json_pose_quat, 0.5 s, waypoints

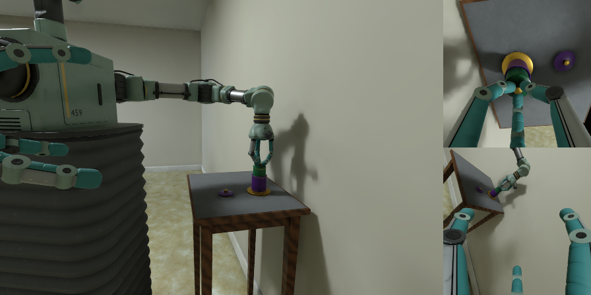R 323 -315 294, 60 78 -15, 75 -49 44, 142, tips 0 -82 147, 71 41 147, -71 41 147. L 590 254 120, 0 0 -100, -75 -66 0, 10, tips 0 14 147, 10 -6 146, -12 -5 146. Camera 522 -544 314, -10 98 -17, 99 10 1
{"right": {"position": [0.323, -0.315, 0.294], "rotation": [0.149, -0.588, -0.482, -0.633], "gripper": 0.142, "thumb": [0.000, -0.082, 0.147], "index": [0.071, 0.041, 0.147], "middle": [-0.071, 0.041, 0.147]}, "left": {"position": [0.590, 0.254, 0.120], "rotation": [0.001, -0.911, 0.411, 0.001], "gripper": 0.010, "thumb": [0.000, 0.014, 0.147], "index": [0.010, -0.006, 0.146], "middle": [-0.012, -0.005, 0.146]}}

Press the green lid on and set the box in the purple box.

{"right": {"rotation": [0.150, -0.587, -0.483, -0.633]}, "left": {"position": [0.590, 0.255, 0.082], "gripper": 0.000, "thumb": [0.000, 0.008, 0.144], "index": [0.006, -0.003, 0.143], "middle": [-0.007, -0.001, 0.143]}}
